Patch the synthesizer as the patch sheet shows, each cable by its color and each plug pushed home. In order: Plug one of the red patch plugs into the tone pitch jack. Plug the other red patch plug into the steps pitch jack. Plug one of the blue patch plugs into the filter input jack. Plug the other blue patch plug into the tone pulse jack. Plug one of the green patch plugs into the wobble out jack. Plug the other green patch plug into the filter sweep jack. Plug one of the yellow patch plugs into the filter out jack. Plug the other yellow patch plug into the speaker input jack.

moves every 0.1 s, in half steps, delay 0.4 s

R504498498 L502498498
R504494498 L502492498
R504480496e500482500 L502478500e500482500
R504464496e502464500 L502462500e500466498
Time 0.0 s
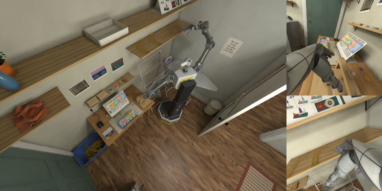C557 R645693635422561484479499598104t509490633i525612635m507613635r489613631e745734624 L512904517437566542559504581104t509510633i525388635m506387635r489387631e525817467

R504452496e500454500 L504452498e500454500
R506448498e496454500 L504448496e498450502
R506450498e496456500 L502452498e498452502
R504462498e504462500 L502462500e502464498
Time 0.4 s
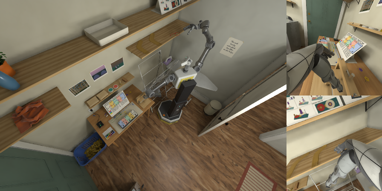C557 R645690635422561483479500598104t509490633i525612635m507613635r489613631e744732624 L512901517437566542559504581104t509510633i525388635m506387635r489387631e525815467

R504480498e510474502 L502478500e504482496
hold
hold
hold
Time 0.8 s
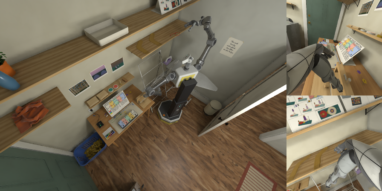C557 R645679635422561483479500598104t509490633i525612635m507613635r489613631e743722624 L512891517438566542559504581104t509510633i525388635m506387635r489387631e524805467

hold
hold
R504498496 B500499504
B501497515
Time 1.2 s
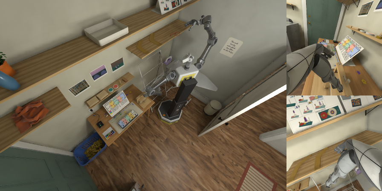C557 R645678635422561484479500598104t509490633i525612635m507613635r489613631e745719625 L512889517437566542559504581104t509510633i525388635m506387635r489387631e525803467

B502493530
B502490544
B503488556
B504486564
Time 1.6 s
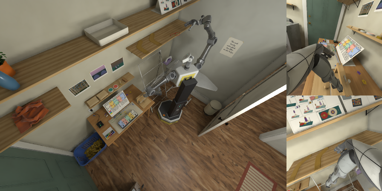C557 R643678635423561482477499597104t509490633i525612635m507613635r489613631e743719626 L512889514437566540557504582104t509510633i525388635m506387635r489387631e527802465

B504485570
B504485572
B504485570
B504486564
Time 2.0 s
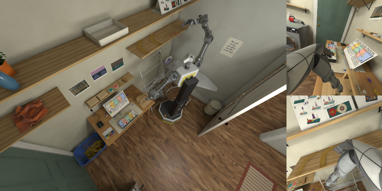C557 R632678634426561470462499592104t509490633i525612635m507613635r489613631e732719642 L522889494431566530543504590104t509510633i525388635m506387635r489387631e544802447

B503488556
B502490544
B501493530
B501497515
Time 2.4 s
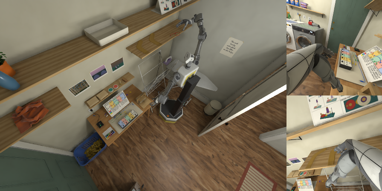C557 R617678630434561455443500582104t509490633i525612635m507613635r489613631e713719658 L538889470426566515524504597104t509510633i525388635m506387635r489387631e569802429

hold
hold
hold
hold
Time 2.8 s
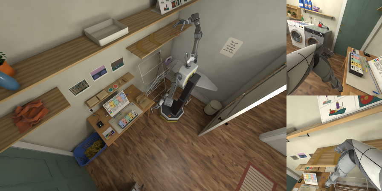C557 R611678628439561449436500577104t509490633i525612635m507613635r489613631e704719664 L548889461425566508514504599104t509510633i525388635m506387635r489387631e583802423

hold
hold
Ri499500500m500497500
Ri497500500m499479497r499486501
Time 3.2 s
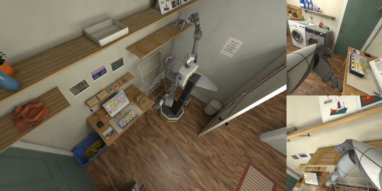C557 R610678627439561449436500577104t509490633i525612635m507613635r489613631e704719664 L548889460425566508514504599104t509510633i525388635m506387635r489387631e582802423

Ri494500500m499449481r499458493
Ri493500499m500442454r500435464
Rm501460451r501449445
Rm501486467r502475454
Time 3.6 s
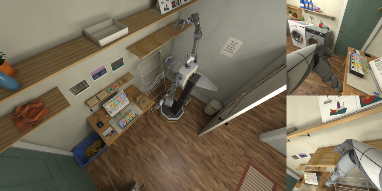C557 R611678627439561449436500577103t509490633i524612635m506606635r488610632e704719664 L548889461425566508514504599104t509510633i525388635m506387635r489387631e582802423

hold
Rm500500496r501499493
Rr500501495
hold
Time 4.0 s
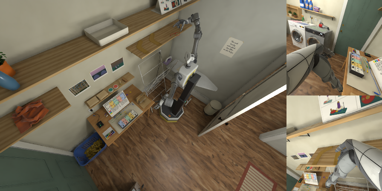C557 R611678627439561449436500577074t509490633i517612634m506547584r489543581e704719664 L548889461425566508514504599104t509510633i525388635m506387635r489387631e582802423

hold
R505512524502496500500t501505501i500491502
R504526548502492498500t501509501i499488502
R507536572502490498500t502511500i500486501
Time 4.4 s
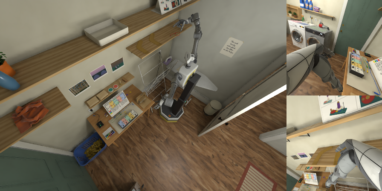C557 R611678627439561449436500577074t509490633i517612634m506547580r489543572e704719664 L548889461425566508514504599104t509510633i525388635m506387635r489387631e582802423

R508542586504488498500t502510500i500488498
R508544590504486496500t502509499i500490495
R508544588504484496500t502510496i500491492
R506544584506484496500t503510492i500491490
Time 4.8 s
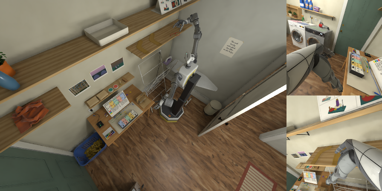C557 R611682634442562448433499574062t510497634i516602636m506547580r489544572e705722667 L548889460425566508514504599104t509510633i525388635m506387635r489387631e582802423

R506544584506484496500t502510490i500491493
R508544584506482496500t502510492i500491496e505530520
R506546586506482496500t502510496i501490499
R506544586506484496500t501508499i501489500
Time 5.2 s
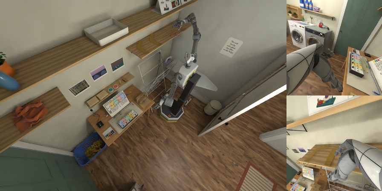C557 R612693656450566443424498565038t513512630i517586627m506547580r489544572e708733677 L548889461425566508514504599104t509510633i525388635m506387635r489387631e582802423

R506544588506484496500t501505500i501495500
R506544586504482496500t501504500i501495500
R504546584504484496500t500504500
R504546584506484496500t501504500
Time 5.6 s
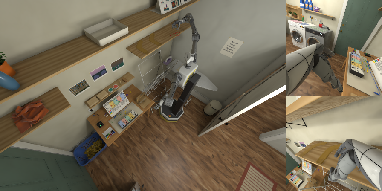C557 R613703674460569440416498554020t515524622i517573624m506547580r489544572e708740681 L548889461425566508514504599104t509510633i525388635m506387635r489387631e582802423

R507546582506484494500t501505500
R507548580506484494500t500504499i500496499r500500499
R505554576506486496500t500501500i499500500
R501562562506488496500t500501500e472512507
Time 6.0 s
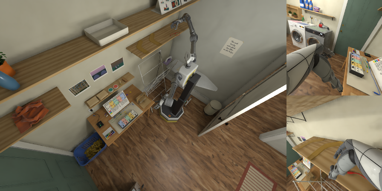C557 R614714693469572438410498543013t516529623i518569624m506547580r489544572e702745685 L548889461425566508514504599104t509510633i525388635m506387635r489387631e582802423

R500566542506490496500
R501554516504494498500r500500501
R502540498
R504520494500498500500
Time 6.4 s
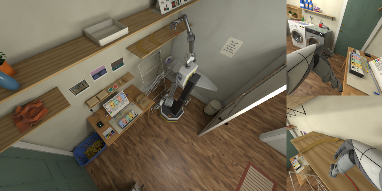C557 R614726710478575438405500533010t517532622i518568624m507547580r489544571e694747686 L548889461425566508514504599104t509510633i525388635m506387635r489387631e582802423

R504504496
hold
hold
hold
